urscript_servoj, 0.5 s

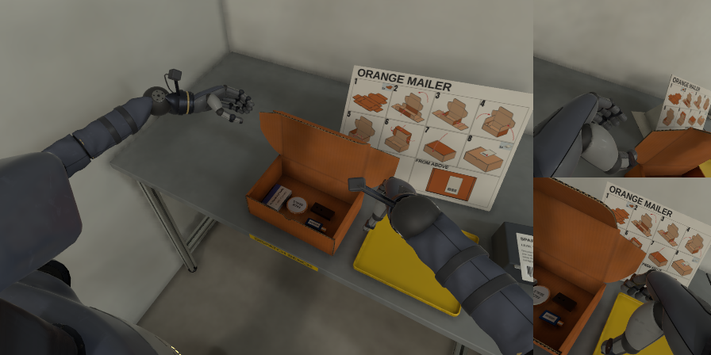R joints 80 55 -88 110 53 -51 71, 578 -164 1018, 5 30 -95, 100 2 6, 84, tips 15 -2 124, 21 97 126, 4 96 125, -13 97 122, -27 95 107. L joints 52 50 -51 72 120 -35 15, 687 245 1052, 11 -90 -42, -99 -13 0, 47, tips 14 -16 124, 22 -77 125, 4 -78 125, -13 -78 122, -28 -80 110. Torso joints 755. Base. Camera 111 -223 1675, 51 37 -78, 51 -86 -7
servoj([1.3895, 0.9560, -1.5401, 1.9198, 0.9212, -0.8920, 1.2388]) # right
rq_move(33) # right
set_thumb([0.015, -0.002, 0.124]) # right
set_index([0.021, 0.097, 0.126]) # right
set_middle([0.004, 0.096, 0.125]) # right
set_ring([-0.013, 0.097, 0.122]) # right
set_little([-0.027, 0.095, 0.107]) # right
servoj([0.9131, 0.8755, -0.8943, 1.2518, 2.0907, -0.6100, 0.2667]) # left
rq_move(131) # left
set_thumb([0.014, -0.016, 0.124]) # left
set_index([0.022, -0.077, 0.125]) # left
set_middle([0.004, -0.078, 0.125]) # left
set_ring([-0.013, -0.078, 0.122]) # left
set_little([-0.028, -0.080, 0.110]) # left
set_torso([0.755])
set_base([0.000, 0.000, 0.0000])

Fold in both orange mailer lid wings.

servoj([1.3193, 1.0624, -1.4806, 1.6561, 1.5704, -0.5063, 0.7222]) # right
rq_move(79) # right
set_thumb([0.015, 0.008, 0.125]) # right
set_index([0.021, 0.090, 0.126]) # right
set_middle([0.004, 0.090, 0.125]) # right
set_ring([-0.013, 0.088, 0.122]) # right
set_little([-0.027, 0.091, 0.108]) # right
servoj([0.9169, 0.8780, -0.8966, 1.2551, 2.0880, -0.6097, 0.2726]) # left
set_thumb([0.015, -0.016, 0.124]) # left
set_index([0.021, -0.077, 0.125]) # left
set_ring([-0.013, -0.077, 0.122]) # left
set_torso([0.753])
